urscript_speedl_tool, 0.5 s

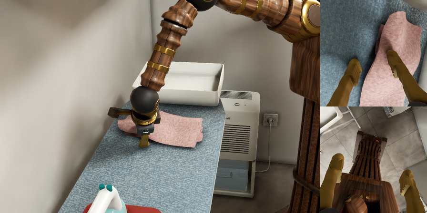R 386 371 1549, 0 100 0, 84 0 54, 100. L -82 672 1078, -10 82 56, -14 -57 81, 48. Camera 1566, -2 48 88, 100 4 0

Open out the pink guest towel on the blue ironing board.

speedl(in_tool([0.000, 0.003, 0.001, 0.00, 0.00, 0.00]), a=5) # right
rq_move(0) # right
speedl(in_tool([-0.001, -0.002, 0.003, 0.00, 0.00, 0.00]), a=5) # left
rq_move(125) # left
